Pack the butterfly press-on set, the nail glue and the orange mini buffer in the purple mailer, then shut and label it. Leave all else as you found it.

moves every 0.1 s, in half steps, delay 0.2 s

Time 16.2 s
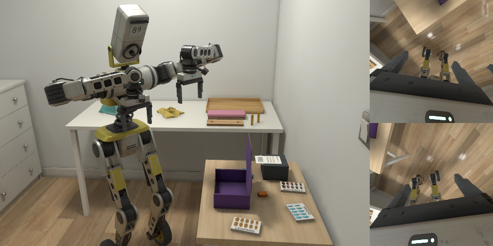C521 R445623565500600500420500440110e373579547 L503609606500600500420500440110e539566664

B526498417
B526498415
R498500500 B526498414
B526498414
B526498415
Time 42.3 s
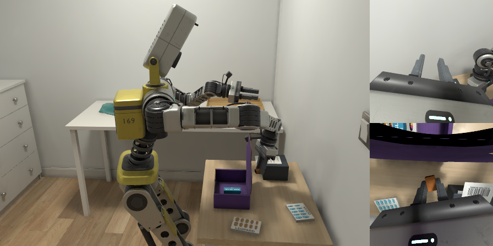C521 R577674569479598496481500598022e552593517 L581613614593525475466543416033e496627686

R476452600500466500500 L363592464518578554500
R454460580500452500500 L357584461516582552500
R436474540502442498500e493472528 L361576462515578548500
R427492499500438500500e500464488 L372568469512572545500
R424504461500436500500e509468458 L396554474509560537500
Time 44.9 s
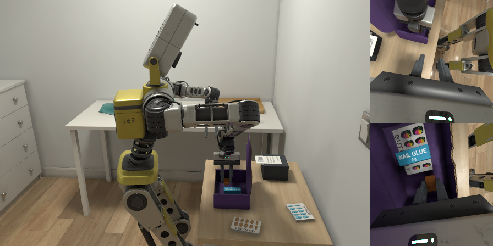C521 R541690562498598479401500510022e552593516 L528651602495581441400500510033e489618693

R500514500
hold
R500500500
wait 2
R500476500
R500448500
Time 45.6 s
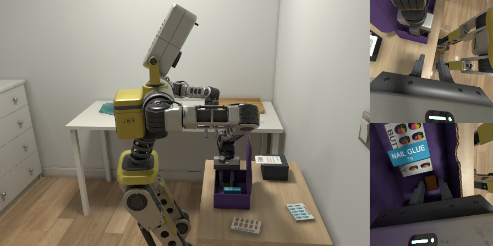C521 R541693562498598479401500510034e552596516 L528651602495581441400500510033e489618693

R500422500
R498408502502500500500
R495400517509498502500
R488398537520498507500 L504500499
R481386564534498510500 L523496494
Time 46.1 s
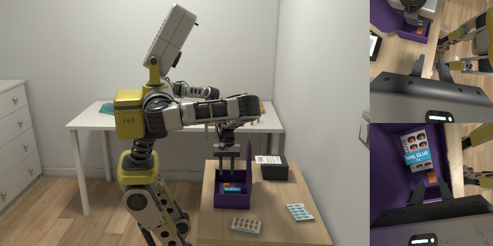C521 R541673563498598482400499510034e551583511 L528651602495581441400500510033e489618693

R475368588549496511500 L550492485500502502500
R470350603557496514500e485466464 L581490477
R467340610562496517500e488476470 L606486470
R466332612565496521500e494492479 L616484467
R468332603568500526500e499510484 L616486465500502502500
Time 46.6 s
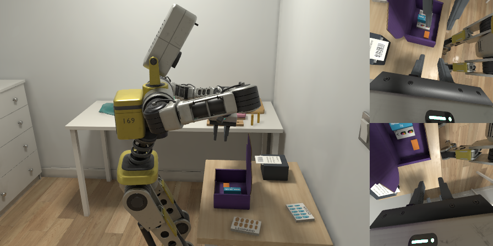C521 R534636586487596526401486503034e548574501 L544649598493581441401499511033e503622684

R472352570566508547500e502542467 L597496466
R484374533565514565500 L573508466
R506380509566518573500 L543526466
R528378495566522571500 L519534468
R548376485568526569500 L505526481
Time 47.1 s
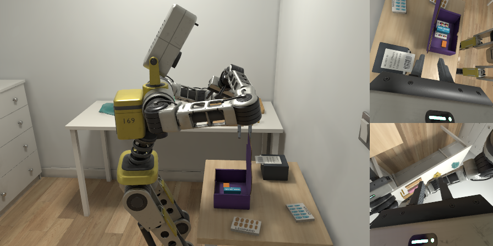C521 R529598601459552575417446492034e547587490 L566650589491581441401498512033e520623669

R566376474570528569500
R593384454567534567500
R618394436563540566500
R637412416561544566500
R648432400559546568500
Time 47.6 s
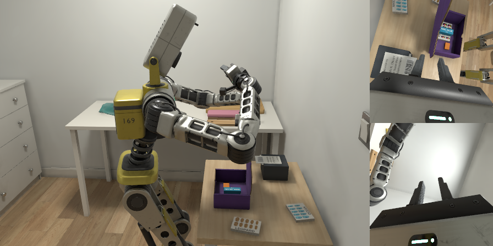C521 R549566592475476594454418467034e540612480 L567653586492581442401498511033e521625667

R659464379553550570500
R660496363547552569500
R656526351541552570500
R646550345537552570500
R630578342531552572500
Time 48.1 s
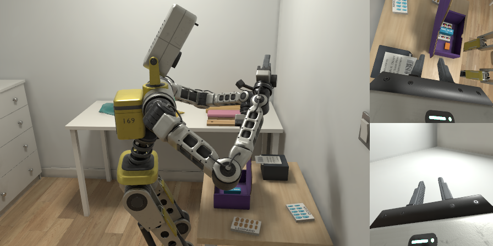C521 R588558559541441570484420442034e528630474 L567653586492581441401498511033e521625667

R611604341527550572500
R587628344522548575500
R566646348514546579500
R538662355509544584500
R510676368504538587500
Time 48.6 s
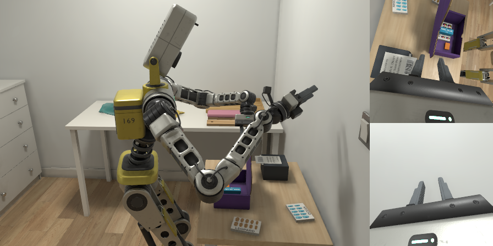C521 R614584518593477528505430428034e514629460 L567653586492581441401498511033e521625667

R468680394497524592500
R433678421491508595500
R402662451491490593500
R384644475494474589500
R375602505501456573500
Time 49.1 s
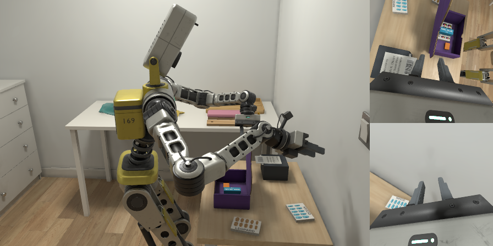C521 R603630492583555512546447429034e499609445 L567653586492581441401498511033e521625667

R374560531510442557500
R376530547518436545500
R383514552521436539500
R399510549520442531500
R421516547516454523500
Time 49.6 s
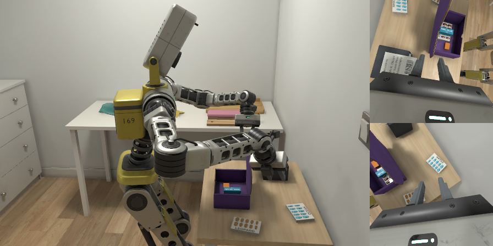C521 R570646499530584546592487462034e489595441 L567653586492581441401498511033e521625667

R449526544513468516500
R475536539508482509500
R491532528
R499516514
R501504504500500500500
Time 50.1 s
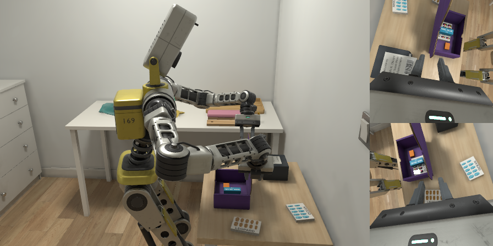C521 R558653509506581558599502486034e492600442 L567653586492581441401498511033e521625667

R500500500
hold
hold
R502500500 L502500500
R504500499 L504500499 B498500500
R508500501 L508500501 B496500500
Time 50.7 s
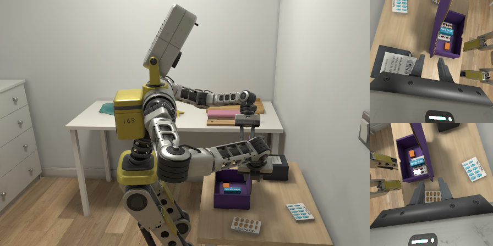C521 R558653509506581558599502487034e492601442 L567653586492581441401498511033e521625667

R513500502 L510500500 B494500500
R516500501 L514500501 B493500500
R518500501 L519500503 B491500500
R521500502 L521500502 B489500500
R523500502 L523500502 B488500500
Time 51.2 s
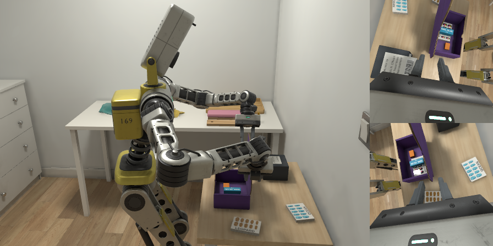C521 R558653509506581558599502487034e491605443 L567653586492581441401498511033e519624665

R527498503 L527498501 B487500500
R529500503 L529500503 B486500500
R531500502 L531500502 B485500500
R531500502 L531500502 B484500500
R533500504 L533500504 B484500500
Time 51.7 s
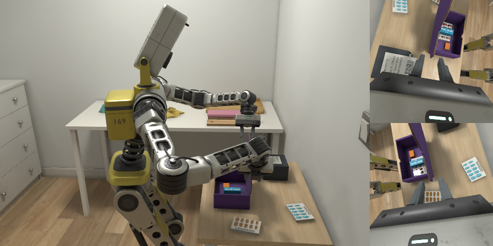C521 R558653509506581558599502487034e490612445 L567653586492581441401498512033e515623661

R531500504 L533500504 B484500500
R531500502 L533500502 B483500500
R533500502 L531500502 B483500500
R531500502e527506515 L531498502 B484500500
R529500503 L531500502 B486500500
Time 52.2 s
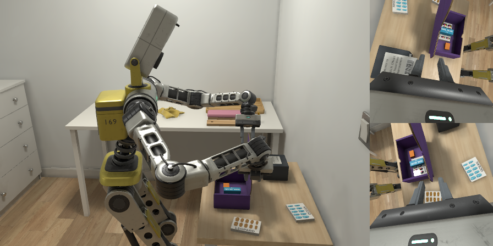C521 R558653509506581558599502487034e489617449 L567653586492581441401498512033e510621655

R529500503 L529502503 B486500500
R527502501 L525500504 B487500500
R523500502 L521500502 B488500500
R519500503 L520500500 B490500500
R517500503 L518500501 B492500500
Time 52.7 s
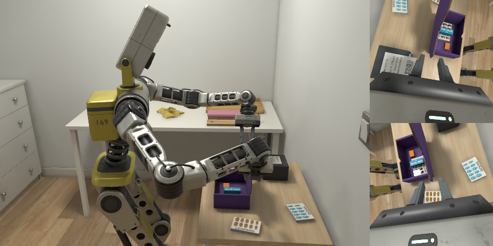C521 R558653509506581558599502487034e488618453 L567653586492581441401498512033e507618649

R514500501 L513500502 B493500500
R510500500 L511500502 B495500500
R506500499 B497500500
L504500499
hold
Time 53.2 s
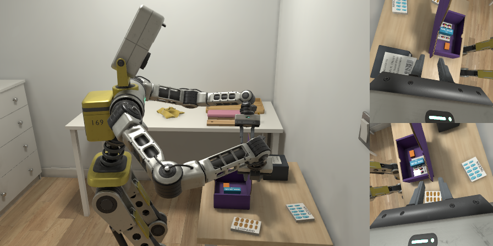C521 R558653509507581558599502486034e487619454 L567653586492581441401498511033e505616645

hold
hold
R500516510500500500491 L498514488500498500493
R502532520500500500482 L495530474500496500482
R503538526 L494540469
R502534524 L495536474
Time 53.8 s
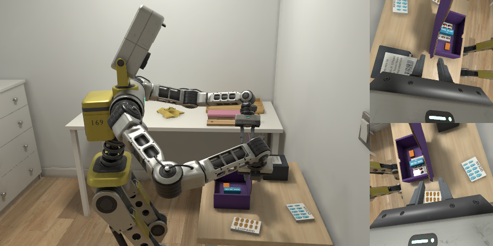C521 R558655511506581558599502487018e487621455 L567655584492581441401498510016e505618644

R501522516 L497522484
R501508506500500500484 L499508494502500500485
hold
R500500500500504498500 L498500500500498500500
R496500501500514498500 L496502501500488500500
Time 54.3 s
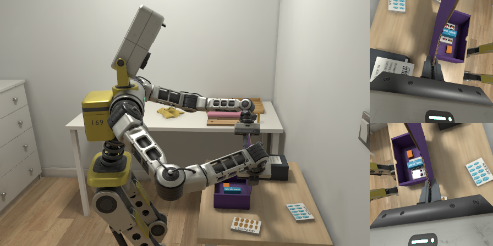C521 R559661515506581558599502487002e488623457 L566661580493581442400498510002e504621642

R490500502500526498500 L490502500500474498500
R485500505500542498500 L484500499502458498500
R481500506500552498500 L479500498500446500500
R481500508500558498500 L477502496500442500500
R482500511500560500500 L479502496500440502500
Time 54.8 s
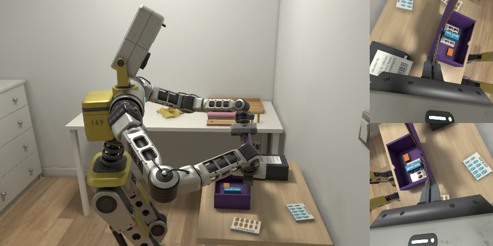C521 R556661515521581555593500463002e480621451 L564661580508581442401500486002e498626652

R484500513500560500500 L480500493500440502500
R484500513500558500500 L482502489500440502500
R486502515500558500500 L481502487500440500500
R487502517502560498500 L483504487500440498500
R487504519501560494500 L483506485499440494500
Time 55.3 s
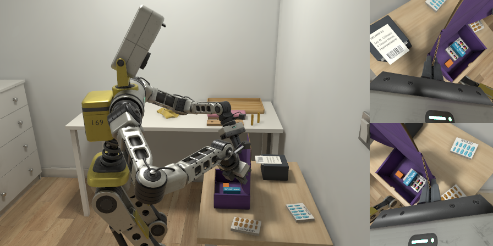C521 R551661519547581536561499421002e475621448 L558661578538580454423500436002e492631658

R487506519502558487500 L481508483496442491500
R486508521503556483500 L481510483494444487500
R486512521504554479500 L481512483491446483500e490540455
R485516519505548473500 L479518486489450476500e480544459
R482522515506540464500 L477522488488458468500
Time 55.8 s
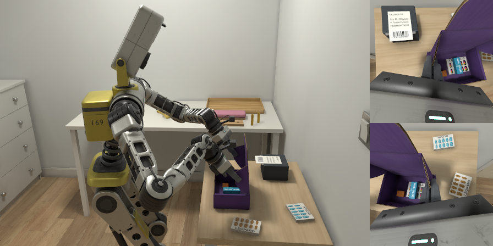C521 R547662524567574505511497401002e478637459 L553662574565573479467502406002e490641648

R479528510502522455500e459542522 L477530494488478457500
R478530504495504452500e451520497 L478532502493496452500
R481524497489488463500 L483528507501512463500
R489516494486482480500 L491518508508520478514
R497508494491488494500 L497510505
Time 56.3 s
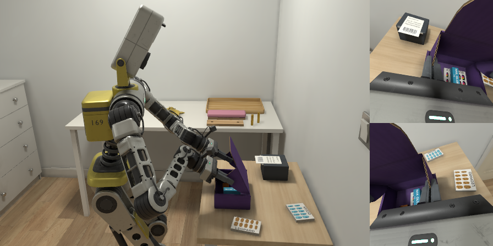C521 R542668526590543490489500401002e468646463 L547668572590543490489500401002e479651648

L498506502504504499500
hold
L500502502500500502500
L492504503501500508500
L482508503503500516500
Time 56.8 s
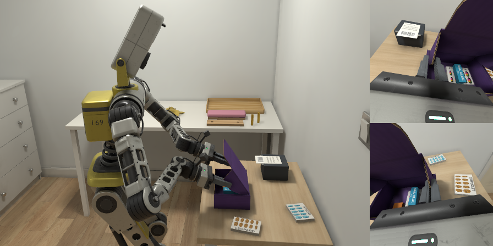C521 R541669526593537495496496400002e467644460 L546669573591538485482505402016e478650651

L474510505504500522500
L471510507505498526500
L473510507504498524500e508494501
L477508506504500520500
L487500527502500512500
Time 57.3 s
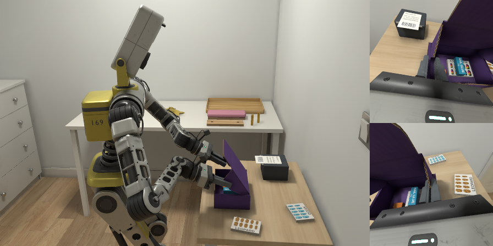C521 R541669526593537495496496400002e467644460 L540671575584553487482504402016e478649652

L496490547503500506506
L516476554509510504500
L537462548516522507512
L560452530525536514500e548420542
L573444511532546519511
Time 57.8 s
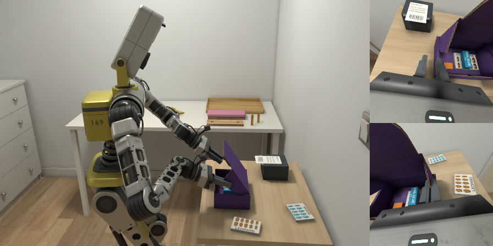C521 R541669526593537495496496400002e467644460 L540668584578561486476508403034e479642662

L570440493537552522500
L555442480537554522505
L536446463537554522500
L519450448537552522500
L502452433537552522500
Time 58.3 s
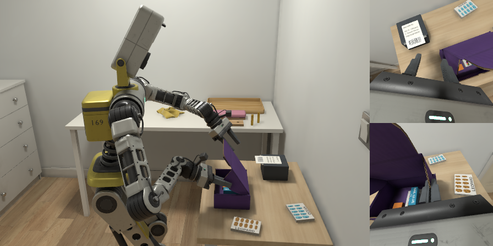C521 R541669526593537495496495400002e467644460 L557654584558579477435527429050e497619660

L488454423537552522500
L478456415537554522500
L474458411536552520500
L475464417532548519500
L479472431527540515500
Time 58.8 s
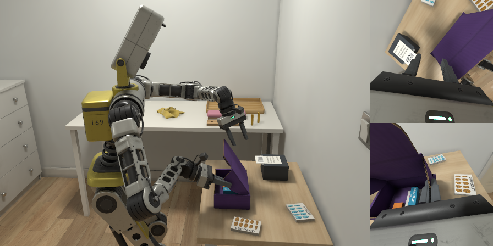C521 R541669526593537495496495400002e467644461 L555641564530594485406527478050e511602634

L487494450520530511500
L492516469513520506500
R500502500500500500500 L496518487
hold
L500500500500500500500
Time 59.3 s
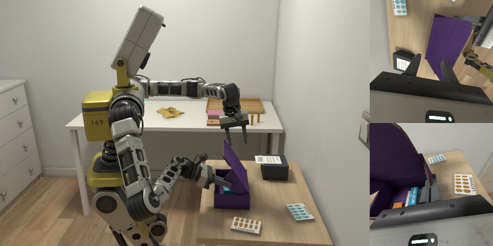C521 R541669526593537495496496400002e467644460 L551639550517598498402517511050e512597616

L502500500
hold
hold
L488508502
L476516502
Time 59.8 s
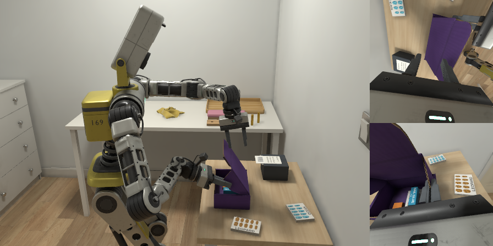C521 R541669526593537495496495400002e467644460 L551639550517598498402517511050e512597615

L470520503
L472520503
R502502500 L474526503e500512512
L476534502e500512510
L482540503
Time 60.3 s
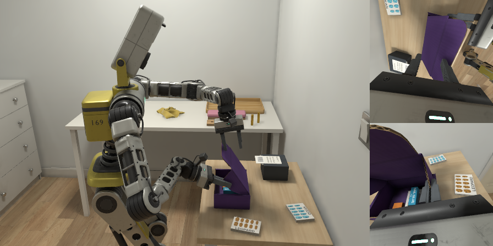C521 R541669526593536495497496400002e466644460 L545643550518598498402518511050e512600619

L490542502500500502491
L494542501
R502500500500500502514 L500538500
L500526500
L500516500
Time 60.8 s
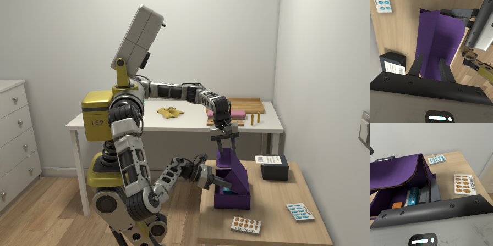C521 R541669526593537495496495400002e467644460 L542651551517599498402517511040e511604620

R500500500
R498500500501500504500
R490504502500500510500
R482508499501500516500
R474510501500502522500
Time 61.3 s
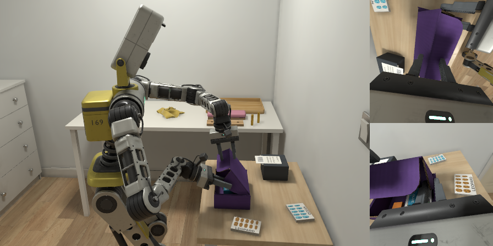C521 R541669526592539495497495400016e467644460 L542653551517599498402517511041e511605620

R469512500500502524500
R472510501500500524500
R477508496502500520500
R482500479
R490494459501500506510
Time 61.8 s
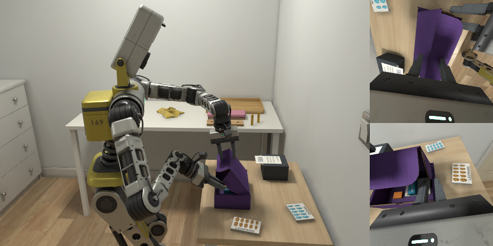C521 R534672526583556495497495400016e467643460 L542653551517599498402517511041e511605620

R512496445504500511500e497436448
R538502440508498519528e509422450
R573510452514496530500
R598516468519496539523
R609518482522496545500
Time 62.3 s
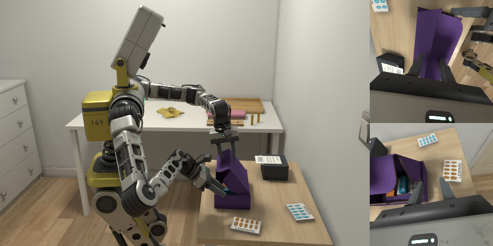C521 R537672514575566498498499400046e468628449 L542653551517599498402517511041e511605620

R605516495525494548511
R589508522528492552500
R571498552529492556500
R542488586529492556500
R519480606526494552500
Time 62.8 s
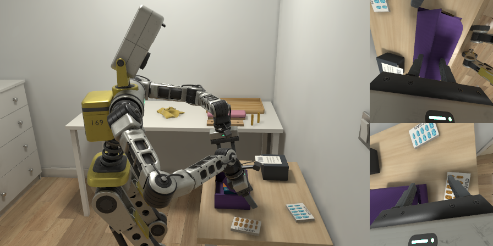C521 R564675513540590519499521402080e489629461 L542653551517599498402517511041e511605620

R503478607523494547500 L502504502
R499484594517494540500
R498504565513496526500
R499522539507498515500
R499522516503500508500
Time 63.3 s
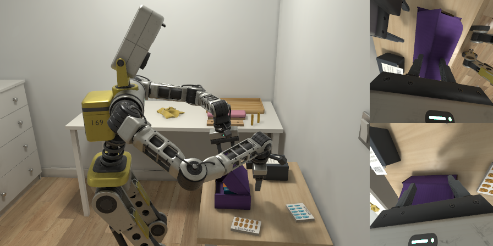C521 R568670539498592539492539408080e507629483 L542653551517599498402517511041e511605620

hold
hold
hold
hold
hold
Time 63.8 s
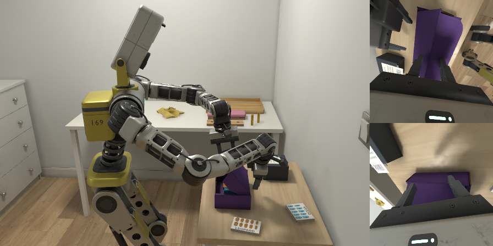C521 R567673542494591541490541409080e507630486 L541653551517599498402517511041e511605620

R502502498
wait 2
R502500500
hold
R500502502
R498516500
R498532500
R496542501
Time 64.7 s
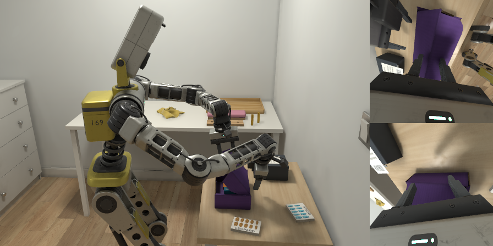C521 R567674542494591541490541409080e507630486 L541653551517599498402517511041e511605620

R494544501
R492536501
R492526501 L502506500
R494514501 L498516500499500494500
L494526501498500490500
